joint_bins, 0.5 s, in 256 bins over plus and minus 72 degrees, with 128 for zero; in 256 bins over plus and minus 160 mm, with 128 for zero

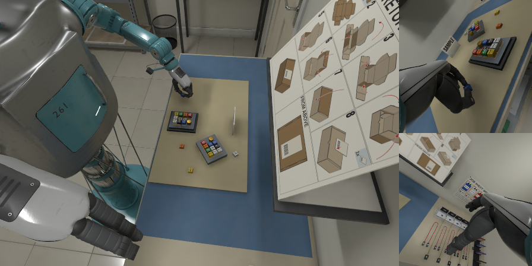R joints 126 54 -80 97 -92 97 -137, 472 -287 529, 0 0 -100, 100 0 0, 96, tips 15 -12 123, 21 106 124, 4 106 125. L joints -35 47 12 125 42 -48 3, 304 360 36, 0 0 -100, -97 26 0, 4, tips 18 -32 107, 18 -59 109, 6 -44 68. Torso joints 404. Base. Camera 628 -307 818, -20 52 -83, 95 32 -3

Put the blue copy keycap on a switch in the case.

128 128 128 128 128 128 128 255 128 128 128 128 128 128 128 128 128 156 97 104 140 78 88 161 0 128 128 128 128 128 128 128 128 128 128 128 128 128
